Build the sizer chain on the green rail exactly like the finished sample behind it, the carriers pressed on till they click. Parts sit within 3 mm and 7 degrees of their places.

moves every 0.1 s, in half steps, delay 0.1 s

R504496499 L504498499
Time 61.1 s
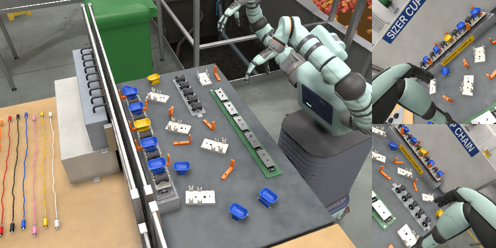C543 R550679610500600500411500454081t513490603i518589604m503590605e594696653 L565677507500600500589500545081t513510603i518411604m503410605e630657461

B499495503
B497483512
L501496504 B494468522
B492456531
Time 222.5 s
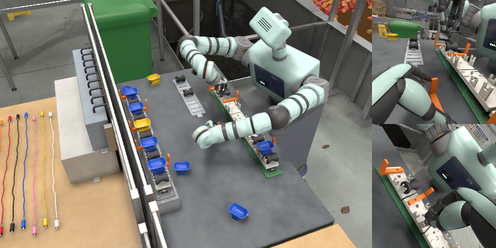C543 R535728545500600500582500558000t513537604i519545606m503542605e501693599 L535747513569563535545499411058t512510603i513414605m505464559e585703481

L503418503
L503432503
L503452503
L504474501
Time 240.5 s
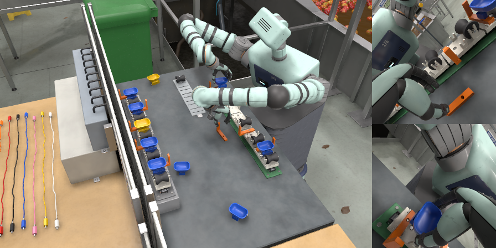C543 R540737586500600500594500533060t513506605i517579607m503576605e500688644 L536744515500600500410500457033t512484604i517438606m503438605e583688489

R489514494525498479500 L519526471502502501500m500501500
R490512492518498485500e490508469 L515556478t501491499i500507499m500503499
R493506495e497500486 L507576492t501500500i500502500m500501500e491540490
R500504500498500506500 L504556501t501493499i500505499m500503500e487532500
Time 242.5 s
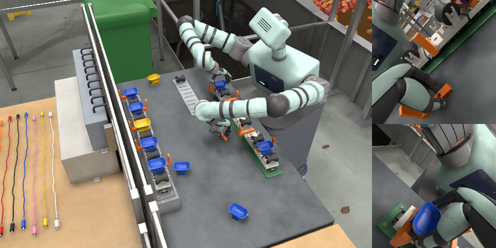C543 R539738585499600508594499534066t512503605i518582606m503581605e499687640 L538760511500600499409499457011t513474605i518450606m503450606e583695485

R503444499t500495500i500501500m500501500 Lt502481493i499510496m500504497
R503450499t500495500i500502500
R504464501t501496500m500501500 L504492501i500511496m500506498
R504480501t501498500 L504470501
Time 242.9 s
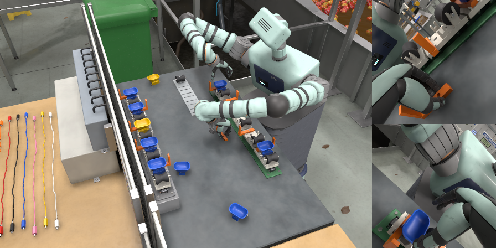C543 R539728585499600508594499534072t512498605i518583606m503582605e501684641 L538759511500600499409499457009t513471604i518449605m503449605e583695485

Ri500499499 L506444502502498501500
Ri500500499 L511428510502486501500
R503498499i500500499 L517426519500470500500
Ri500502499 L524444528501454498500
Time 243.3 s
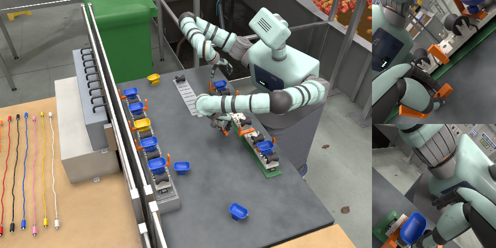C543 R539727585499600508594499534071t513497605i517579607m503582605e501684641 L540746513499600500415499447009t513471604i518450605m503449605e587688484

Ri500503498 L528466534501444498500
Ri500504498 L531474537500438500500
Ri500504498 L531474539502436501500
Ri501504498 L531472539502438501500e551496465
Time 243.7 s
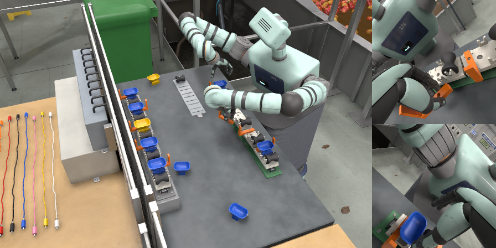C543 R539728585499600508594499534071t513497605i517578607m503582605e501684641 L545740519499600499441499419009t513471604i518450605m503449605e597688475

Ri501504498 L531472539502438501500e552488474
Ri500504498 L531472539502436501500
Ri500503498 L531474539503436499500
Ri500503498 L529476538503438499500
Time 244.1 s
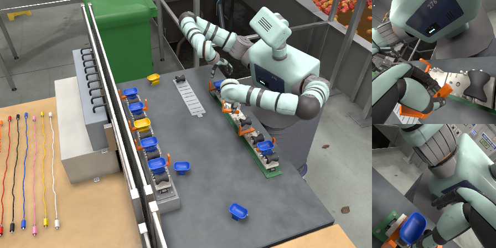C543 R540728585499600508594499534071t513497605i517579607m503582605e501683641 L551734528499600499485499401009t513471604i518450605m503449605e610684470

Ri500503498 L527486537502440501500
Ri500504498 L523522532500448500500
Ri500504498 L519554524500462500500
Ri500504498 L512560513502480501500
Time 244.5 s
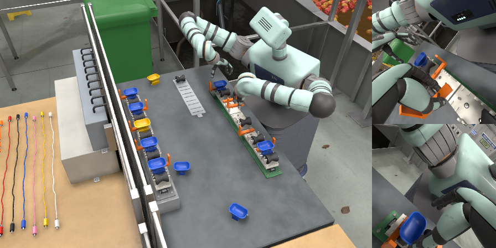C543 R540727585499600508594499534071t513497605i517579607m503582605e501683641 L557738536499600499529499404009t513471604i518450605m503449605e617682468

Ri500504498 L505552504
Ri501504498 L502530501
Ri501503498 L504508501500500500500
Ri500503498
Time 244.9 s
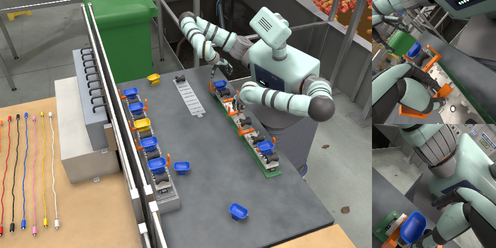C543 R539728585499600508594499534071t513497605i518579607m503582605e501683641 L557746536500600500532500405009t513471604i518450605m503449605e616684467

Ri500503498
Ri500504498
Ri500504498
R502498501i500504498 L500496500
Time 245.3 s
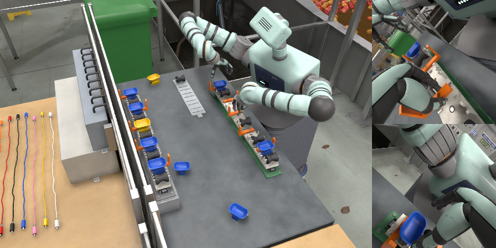C543 R539728585499600508594499534071t513497605i517579607m503582605e501683641 L557746536499600500532500405009t513471604i518450605m503449605e616684467

Ri500504498 L500496500
R502498501i500503498
Ri500503498 L501498503
Ri501503498
Ri501504498
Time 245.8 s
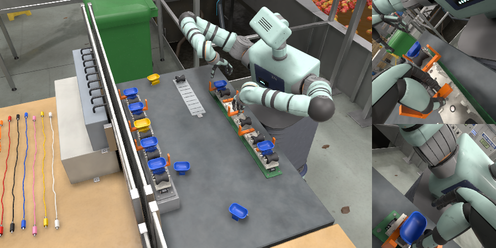C543 R539728585499600508594499534071t513497605i517578607m503582605e501683641 L557746536499600500532500405009t513471604i518450605m503449605e616684467

Ri500504498 L502500501494500498500
Ri500504498 L502508501485502495500e478478520
Ri500504498 L500512500481502495500
R501498503i500504498 L499510502482502496500
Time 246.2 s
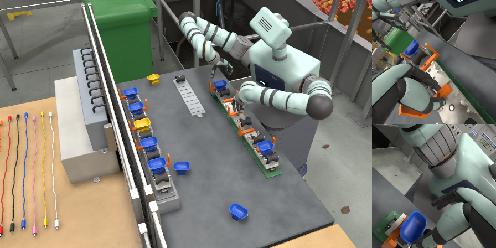C543 R539728585498600508594499534071t513497605i517579607m503582605e501684640 L557747536502600493531492405009t513471604i518450605m503449605e612681471

Ri500503498 L501506503
Ri500503498 L502504501502500501500
Ri500503498 L503502499515500505500
Ri500504498 L504502495524500509500
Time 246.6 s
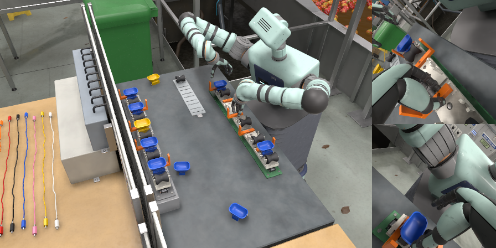C543 R539728585499600508594499534071t513497605i517578607m503582605e501684641 L556749536503599489530489405009t513471604i518450605m503449605e612682470

Ri501504498 L504502495523500508500
Ri501504498 L503500497
Ri500504498
Ri500503498 Lt501485495m501507497
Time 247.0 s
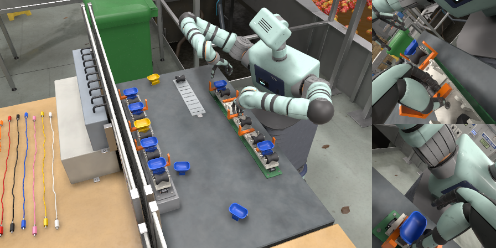C543 R539728585498600508594499534071t513497605i518579607m503582605e501684641 L557750535498600502530502405009t513471604i518450605m503449605e616686467

Ri500503498
Ri500503498
Ri500504498 L504498501
Ri500504498
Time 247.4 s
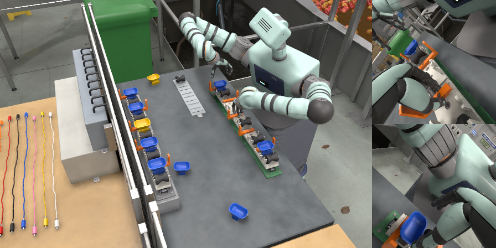C543 R539728585499600508594499534071t513497605i517578607m503582605e501684641 L557750535498600502530502405009t513471604i518450605m504450605e616686467

Ri500504498 L503498503
Ri501504498
Ri501504498
Ri500503498
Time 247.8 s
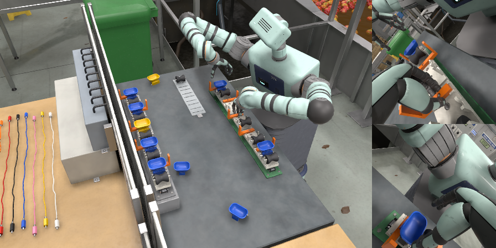C543 R539728585499600508594499534071t513497605i518579607m503582605e501684641 L557750536498600502530502405009t513471604i518450605m504450605e615686467

R499498502500504500500t500502500i500506498m500498500 Lt501487496i499508497m500505498
R485502512500516500500t500507500i500500498m500492500 Lt500496499i500503499m500502499
R466508524500530500500t500511500i500497498m500489500 L504496501t500501500i500499500m500499500
R449514535497542501500t500510500i500495499m500488500 Lt500501500i500499500
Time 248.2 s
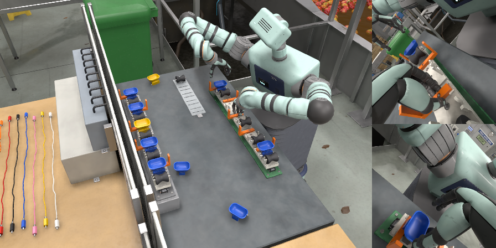C543 R535729587500600508598498522061t513503605i517577606m503575606e502686647 L557750536498600502530502405011t512473605i518449605m504449605e616686467

R438516541497552501500t500510500i500492499m500489500 L501496503t500502500i500498500m500498500
R434518542497558501500t500508500i500489500m500495500 Lt500502500i500498500m500497500
R434518542497558501500t500502500i500490500m500496500 L502492501t500506500i500495500m500494500
R434518542497558503500t500503500i500495500 L503472499t500510500i500489500m500490500
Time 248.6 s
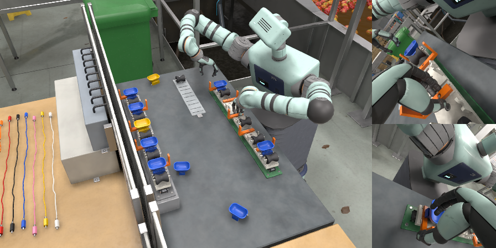C543 R521733596503600505598498480041t513513605i517567606m503566606e510691667 L557749536498600502530502405017t512476605i518446605m504445605e616686467

R434518542499558504500t500501500i500499500 L501450498500498500500t500515500i500485500m500486500
R434516542499558504500t500508499i500496499m500497499 L493432489500494500500t500517500i500482500m500483500
R434516542499558504500t500501500i500498500m500499500 L482428472500486500500t500518500i500482500m500482500
R434518540499556504500i501500500m500501500 L465452449500474500500t500517500i499484500m500484500
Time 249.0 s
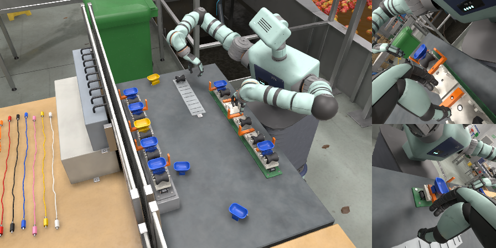C543 R503739607503600502576499435034t513516605i517563605m503563605e520694680 L554735532498600501538502408062t512497605i518423606m503423606e620682468

R434518540499556504500i500501500 L449480428500464500500
R434518540501558504500t500499500i500501500e529512525 L444496420500460500500
R437516539501556504500e524514522 L442502419498460499500
R450512533499544504500 L441502421498460499500
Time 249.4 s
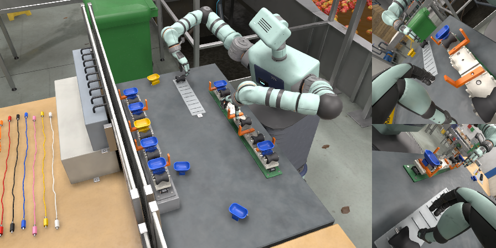C543 R490743615502600501546500411037t513515605i518564605m503564605e527697686 L542734517499600501561502420077t512506605i517416605m503416605e621682467

R464508523501532504500 L443500422498460499500
R483502511501518503500 L444502420497460501500
L442504419497458501500
R503496499 L442504419499458502500
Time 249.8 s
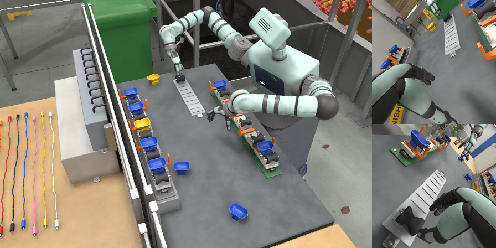C543 R485744618501600500532500405037t513515605i518564605m503564605e529697687 L527735497500600501584501446077t512506605i517416605m503416605e618683468

L444502420500460500500e466500511
L444502420498458499500
L441502421497458501500
L441502421497460501500
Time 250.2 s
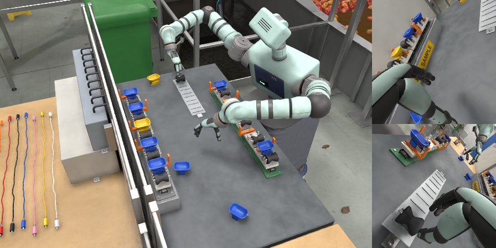C543 R485744618501600500532500405037t513515605i518564605m503564605e529697687 L514735480500600501596500474077t512506605i517416605m503416605e610683470

L444504420497460501500
L443512422497460501500
L449522428497462501500
L470534455497476501500
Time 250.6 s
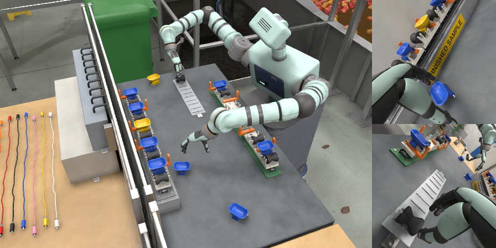C543 R485744618501600501532500405037t513515605i518564605m503564605e529697687 L503739464501600501600499501077t512506605i517416605m503416605e599687474

L488538481497490501500
L499526496
hold
hold
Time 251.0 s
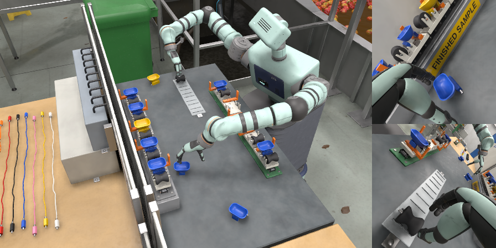C543 R485744618500600500532500405037t513515605i518564605m503564605e529697687 L502744462500600500600500504077t512506605i517416605m503416605e597690475

hold
R518508504499500502500
R531522507
R526538505
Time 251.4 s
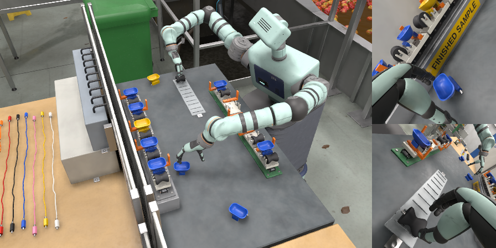C543 R488747619500600500532500405037t513515605i518564605m503564605e532697689 L502744462500600500600500503077t512506605i517416605m503416605e597690475

R510546502
R502536501
R502520501
hold
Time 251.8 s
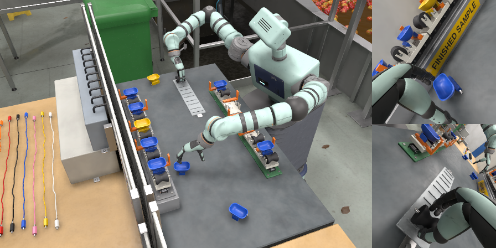C543 R489756619500600500532500405037t513515605i518564605m503564605e531697689 L501744462500600500600500503077t512506605i517416605m503416605e597690475

hold
R503496499
hold
Rt500504500i500497500m500497500
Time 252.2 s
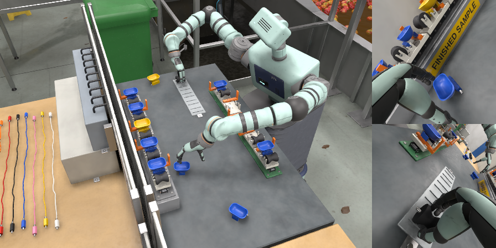C543 R489756619500600500532500405037t513515605i518564605m503564605e531697689 L502744463500600500600500503077t512506605i517416605m503416605e597690475

Rt500506500i500495500m500495500
R503496499t500506500i500495500m500495500
Rt500505500i500495500m500495500
Rt500505500i500495500m500495500
